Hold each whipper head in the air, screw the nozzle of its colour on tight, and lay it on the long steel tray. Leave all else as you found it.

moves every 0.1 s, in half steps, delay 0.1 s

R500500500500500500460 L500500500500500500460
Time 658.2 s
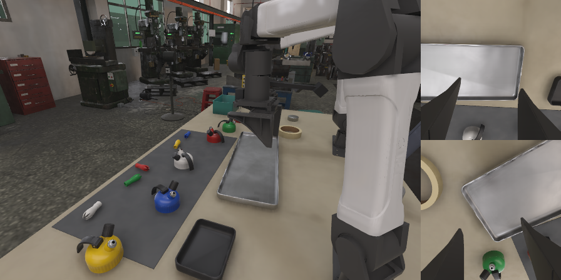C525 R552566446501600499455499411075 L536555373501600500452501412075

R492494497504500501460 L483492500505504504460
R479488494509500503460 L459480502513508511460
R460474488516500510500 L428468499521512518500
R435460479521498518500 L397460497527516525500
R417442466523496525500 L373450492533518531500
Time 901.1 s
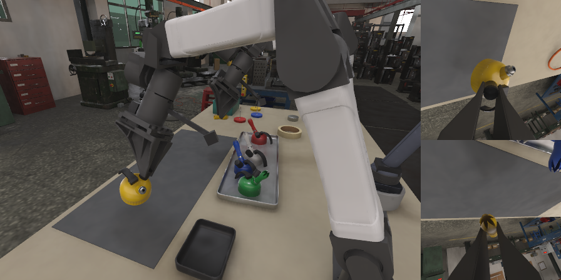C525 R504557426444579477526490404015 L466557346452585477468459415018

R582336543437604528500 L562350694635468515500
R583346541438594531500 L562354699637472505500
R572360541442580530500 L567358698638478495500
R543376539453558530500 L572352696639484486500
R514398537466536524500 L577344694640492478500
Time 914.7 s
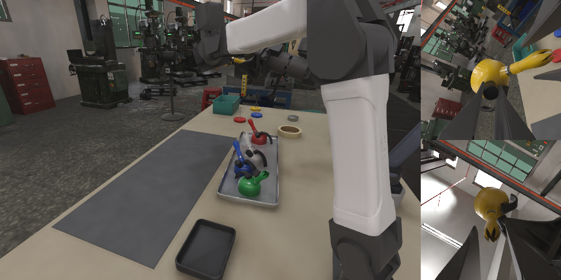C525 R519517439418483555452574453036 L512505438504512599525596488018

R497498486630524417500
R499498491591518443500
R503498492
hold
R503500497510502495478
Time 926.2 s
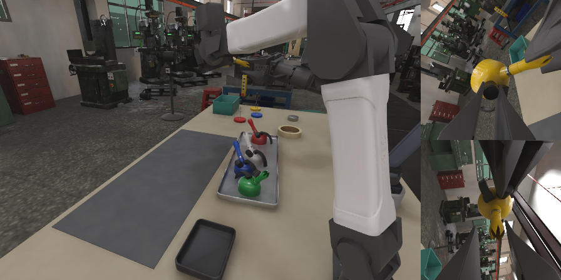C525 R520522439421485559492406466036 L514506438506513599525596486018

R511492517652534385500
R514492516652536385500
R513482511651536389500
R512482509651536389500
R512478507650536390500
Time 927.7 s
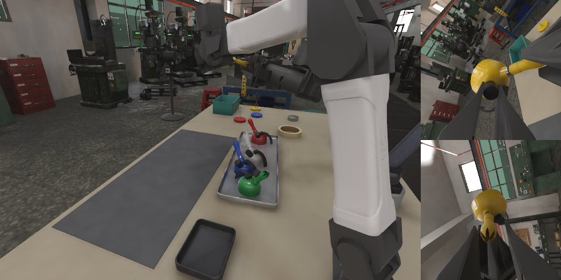C525 R520519438420484558489599512036 L514506438506513599525596486018

R497500503477494517479
R494508511432484546500
R492508510391476573500
R494506504362470593497
R496514499347468600500
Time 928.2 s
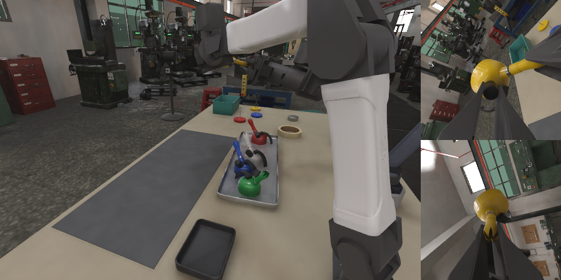C525 R520518439420483557476597494017 L513506438505513599524596486018

R497524497339468604500
R496524494336466607500
R495520492333466608500
R493516489335464610500
R491508488332464612500
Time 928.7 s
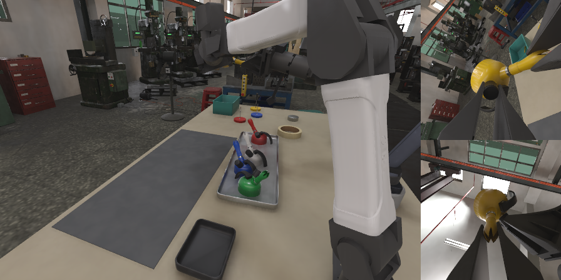C525 R521519440420484557441534427017 L513506438505513599525596486018

R493496489333462616500
R495484490334462619500
R496482494333462622500
R497484497330462624500
R500480500329464625500
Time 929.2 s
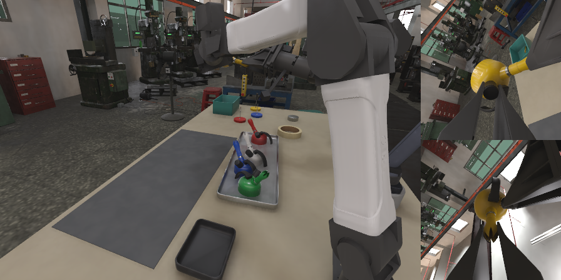C525 R520520440420484557464435432017 L513506438505513599525596486018

R505480504329464627500
R508486503329468625500
R508496503336470619500
R509498503368478595500
R511498504
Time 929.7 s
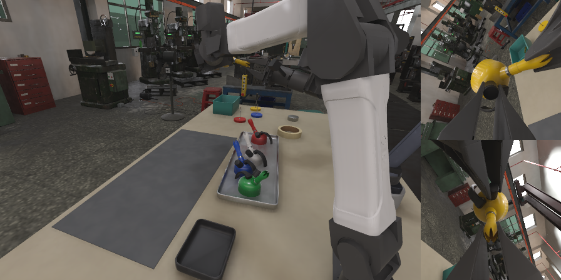C525 R519520439420484557530406516017 L514506438505513599525596486018

R512498509443492541500
hold
hold
R504526508525506479519
R499544508567512445500
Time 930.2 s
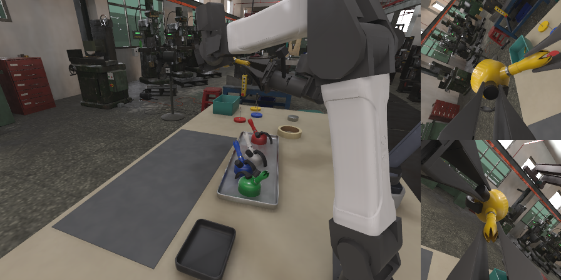C525 R519520439419485557542417537019 L514506438506513599525596486018

R499534515607522415500
R504510523637530396500
R512490519656532386500
R512484513666532381500
R511490510671534375500
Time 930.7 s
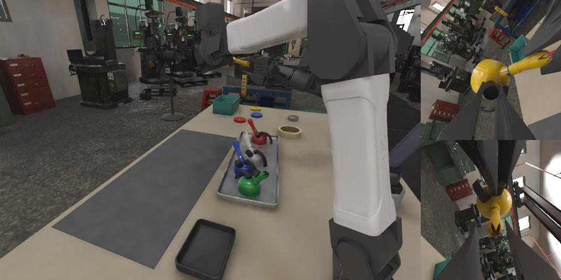C525 R520521441420485558507401484036 L513506438505513599525596486018

R511504510672536371500
R514502509671538373500
R517488512670540376500
R517478512669540380500
R516474510666540381500
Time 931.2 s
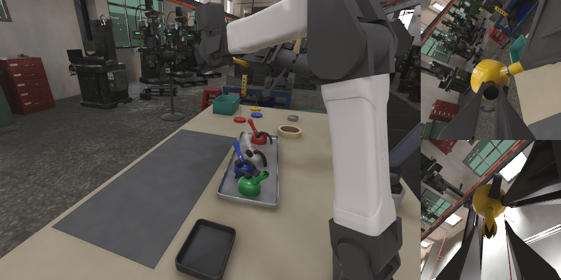C525 R521518440420483558451462422036 L513506438505513599525596486018

R512470507665540383500
R509468505664540387500
R506468500664538387500
R503470497663538389500
R502482490664534387500
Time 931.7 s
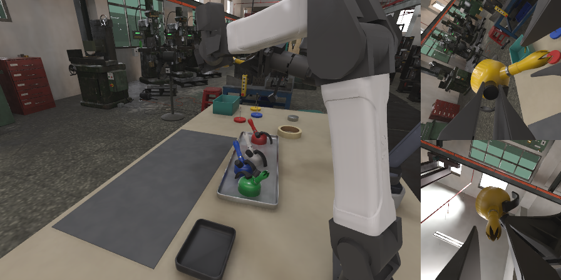C525 R521518440420484557447564445036 L513506438505513599525596486018

R497496486658528393500
R497500486626522416500
R500502489588514440500
hold
hold
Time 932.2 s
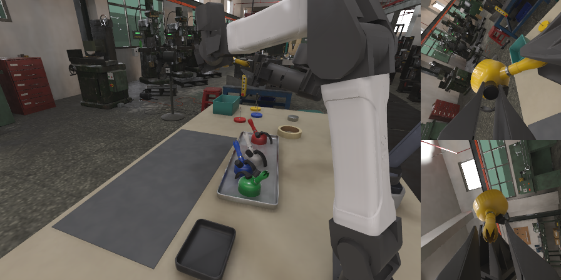C525 R520518438419484557491599515036 L513506438505513599525596486018

R501502498477498515479
R499508502434492542500
R495508502392484569500
R492504504363476591500
R495512502350474599500
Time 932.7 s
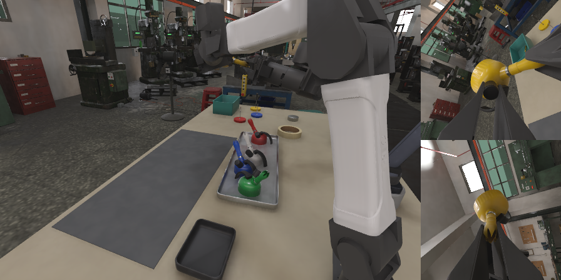C525 R520518439419484557478597496017 L513506438505513599525596486018

R497522501342472602497
R498522495336470607500
R495518492333468610500
R495514490332466612500
R493506489331466614500
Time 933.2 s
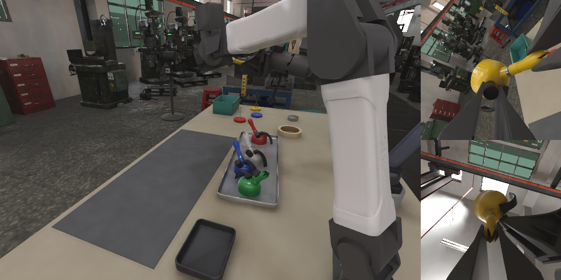C525 R520519440420485558442538428017 L513506438505513599525596486018

R496494488332466618500
R499480491333466621500
R502472494332466624500
R505466498331466626500
R506470500330468628500
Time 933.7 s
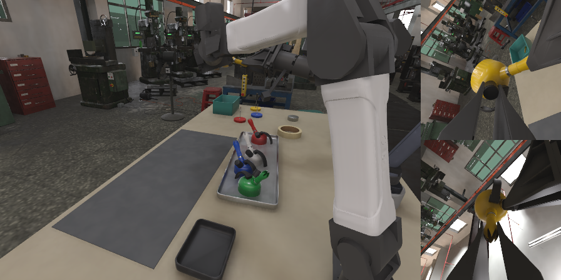C525 R520520440419486557462438431017 L513506438505513599525596486018

R507476505328468629500
R507484505327472627500
R507494505333474621500
R508496507367480597500
R510498508405486568500
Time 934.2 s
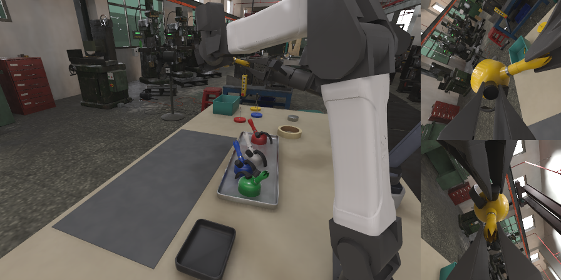C525 R519520439420485558522403506017 L514506438506513599525596486018

R513498511442494543500
hold
hold
R502508505526510480519
R497516503568516448500
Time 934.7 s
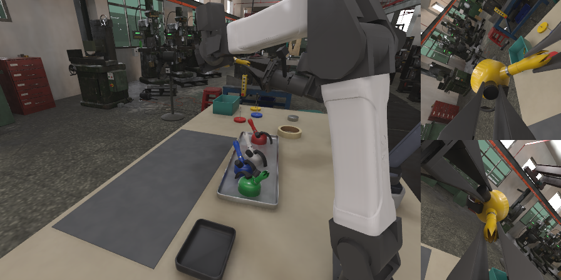C525 R519520439419485557540415535019 L514506438506513599525596486018

R498516506609524416500
R502510511637528396500
R509494516651530389500
R513486522656532386500
R513496522660532381500
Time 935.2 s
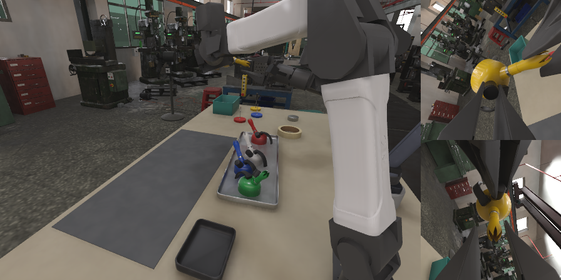C525 R520520439420486559504402482036 L514506438506513599525596486018

R513506517662534376500
R514502514661534377500
R517486512659536383500
R516480510658536385500
R512476509658536385500
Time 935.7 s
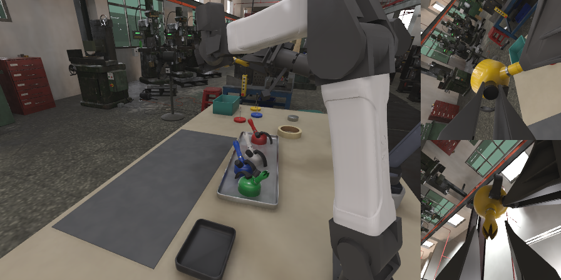C525 R521519440421485559450460423036 L514506438506513599525596486018

R511472506658536387500
R509468503655536388500
R508468501655536390500
R507470498655534390500
R504486495658532387500
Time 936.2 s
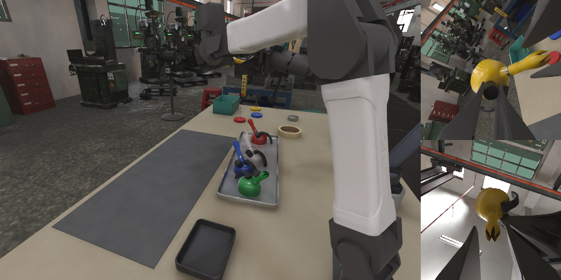C525 R521518439421485559445559441036 L514506438506513599525596486018

R501500496653530387500
R499504496622524410500
R501506496584518437500
R505504498
hold
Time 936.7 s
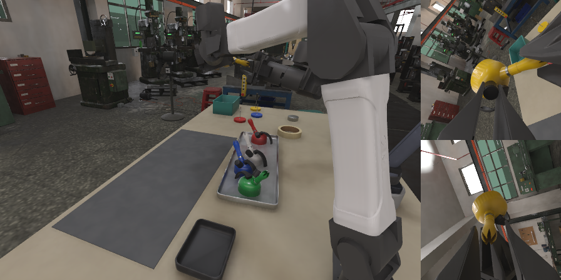C525 R520518439420486558486599505036 L514506438506513599525596486018

R505500498508504495478
R501506496472496520500
R495510496432488546500
R491508497395480573500
R490502498369474593500
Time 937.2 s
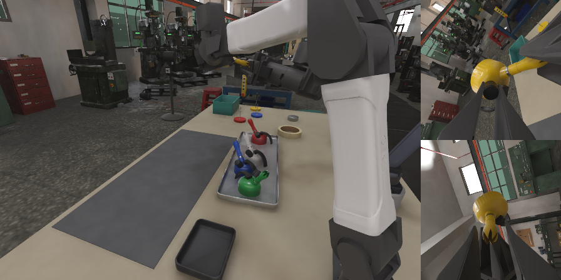C525 R520519439420486559483599501035 L514506438506513599525596486018

R494500498351472606500
R498512495344470608500
R495512490341468611500
R496508488338468614500
R494506487337466616500
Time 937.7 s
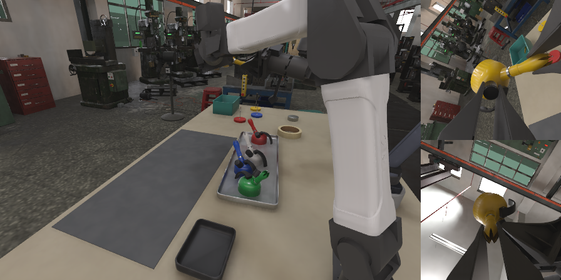C525 R520520440421486559443551435017 L514506438506513599524596486018

R494500487336466617500
R494488487335466621500
R496476488334466625500
R497474490333466627500
R496476494330466628500
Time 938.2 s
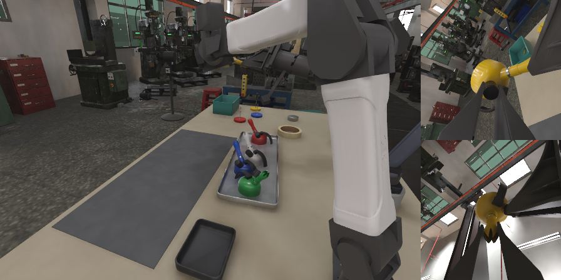C525 R520521440420486558454452425017 L514506438507513599524596486018

R501474498330468630500
R505474504332468631500
R507482505332470629500
R507494505340474621500
R506502502371480594500
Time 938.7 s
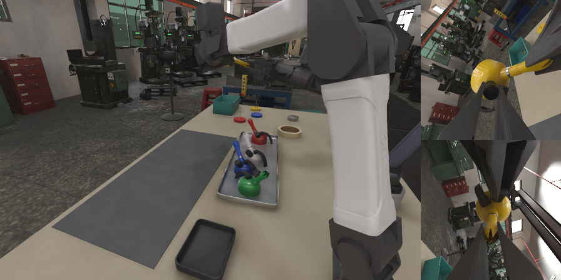C525 R519521439420485558512401492017 L514506438507513599525596486018

R504510501
R507508505
hold
hold
R524508498497504501519 L498472495509498505500
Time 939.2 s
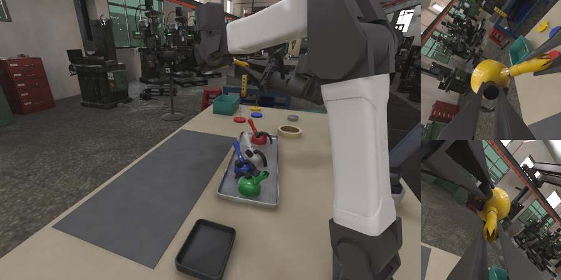C525 R518521438420486559541416535017 L514506438506513599525596486018

R539510493512508491500 L502476494508500503500
R548530485526508475500
R550546490538508459500
R540562519552506438500
R523582555564508417500 L502478494505500504500
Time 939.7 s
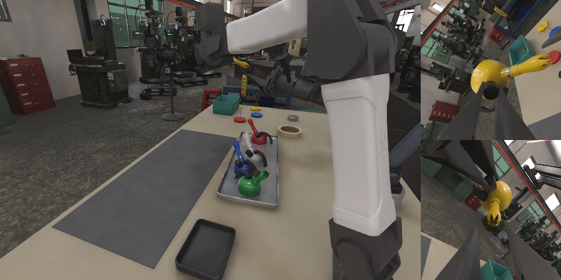C525 R524524436420487559535411528036 L514506438506513599525596486018

R505584591571508402500 L499484496498496510500
R496584618575508391500 L499494497489494517500
R498582629572506383500 L503518499472492530500
R503574627565502379500 L505532498456494546500
R510572627556498375500 L521534484443500564500
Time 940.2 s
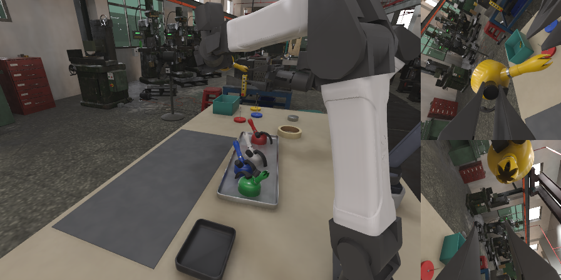C525 R526532456425503566491401494036 L514509438504520598521596480018

R516582627547494370500 L540544472431508579500
R520588628537492369500 L553568466423514589500
R518590628527490367500 L556598463417520595500
R519584624517488376500 L555626467414526597500
R518566615507490392500 L546648472414532597500
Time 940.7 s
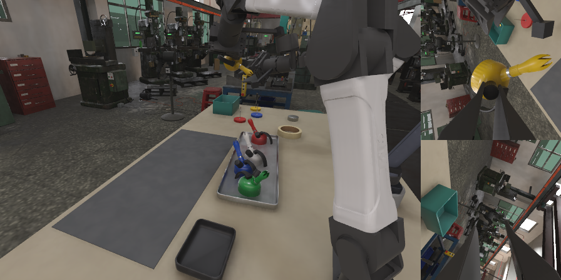C525 R526538482439530574435428475036 L522508436493545589479587454018

R511544593503492422500 L540660476414536597500
R503526569499496451500 L538662478417542595500
R501518539 L537656473419546594500
R500512517498496482500 L538644467422552591500
R500508506 L535626457423556589500
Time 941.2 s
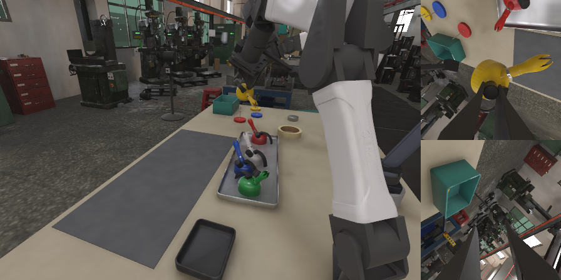C525 R527543498453547575414456474036 L534534435481573565434540436018

L528610451424560587500
L522590446425562585500
L518574445425564585500
L512566443423568583500
L511564445421570582500
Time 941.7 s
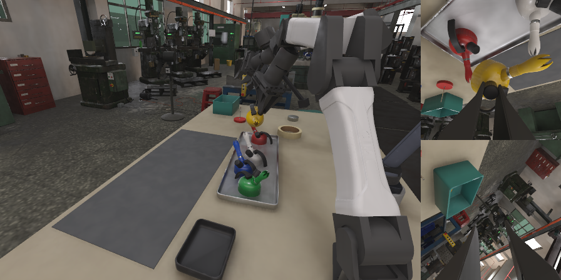C525 R527544498454548574413458474036 L544553428465584542410483459018

L511562451420570582500
L512564455418570581500
L514568460420568580500
L515568465425564573500
L513568475439554563500
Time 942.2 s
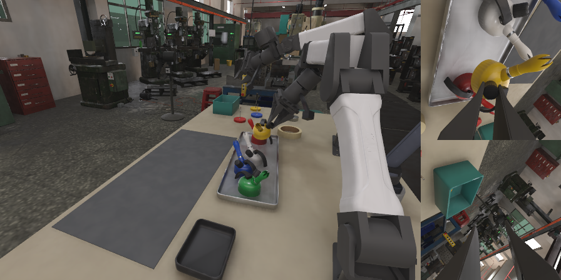C525 R527544498454548574413458474036 L551564421446580527419442509018

L510570489457544548500
L503574499
L499578504488516521500
L502574507495506509500
L504566506499500502500
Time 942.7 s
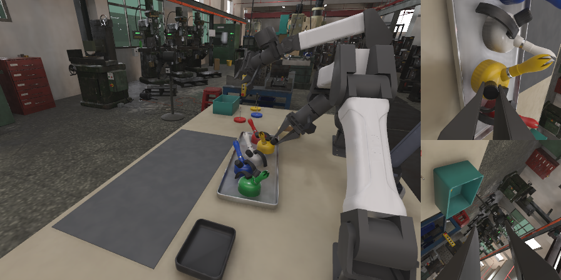C525 R527544498454548574413458474036 L554577417436574522436433539018

L506550502498498499500
L507544498
hold
hold
L503518499499498497515
L503500499500500500500
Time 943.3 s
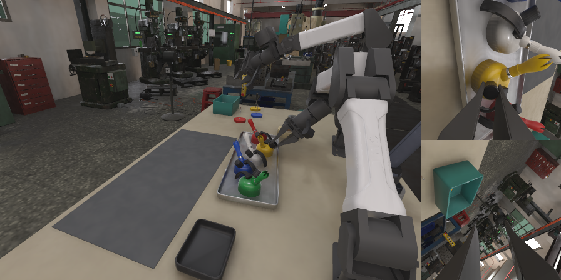C525 R527544498454548574413458474036 L554579418435573522437432538019

L504496495498498499500
L509494488496498501500
L515482482493496502500
L525464479
L533426474500498500500
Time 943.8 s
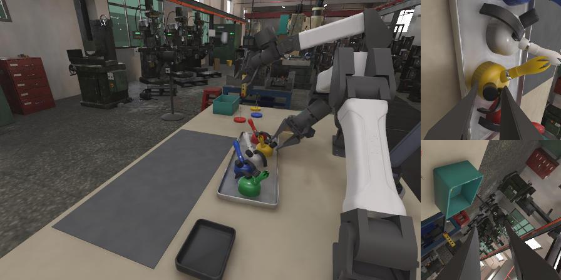C525 R527544498454548574413458474036 L554578417435573521437433539033

L534398464505498498500
L525386441503500499500
L511372423
L498362410506498496500
L489374400504498495500
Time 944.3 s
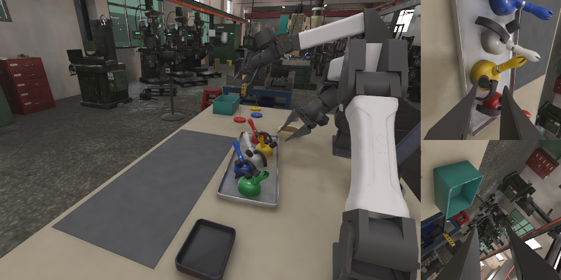C525 R527544498454548574413458474036 L559566411435573521437433539033

L490406411502498494500
L493442431
L499472455
hold
L507496481
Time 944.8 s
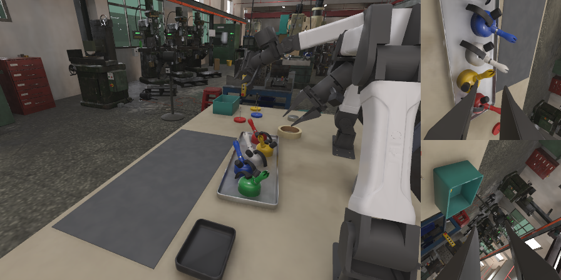C525 R527544498454548574413458474036 L556551400436573523436433537033

hold
L507494486501500496500
hold
hold
hold
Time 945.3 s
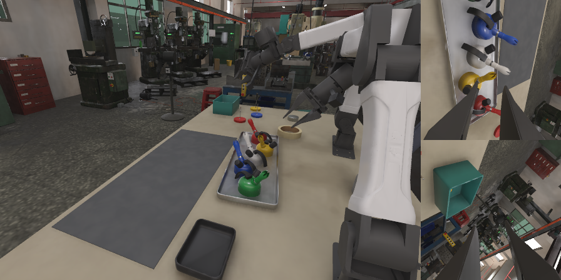C525 R527544498454548574413458474036 L556552399436573521437433538033

hold
hold
hold
hold
hold
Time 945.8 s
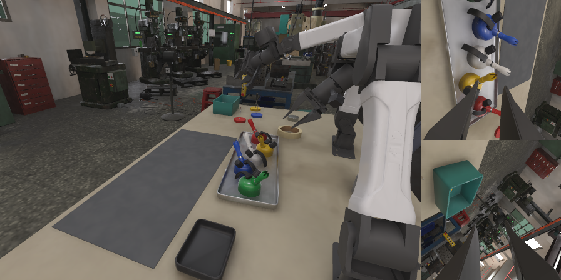C525 R527544498454548574413458474036 L556552399436573521437433539033

hold
hold
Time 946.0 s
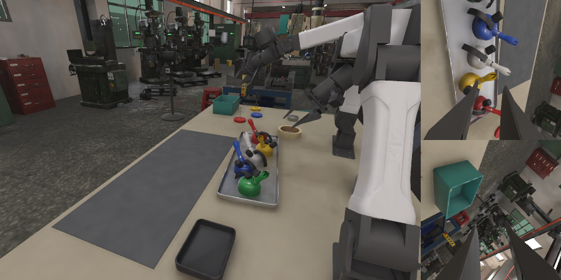C525 R527544498454548574413458474036 L556552399436573521437433539033

hold
hold
hold
hold
hold
hold
hold
hold
hold
hold
hold
hold
hold
hold
hold
hold
hold
hold
hold
hold
L507488492
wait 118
done
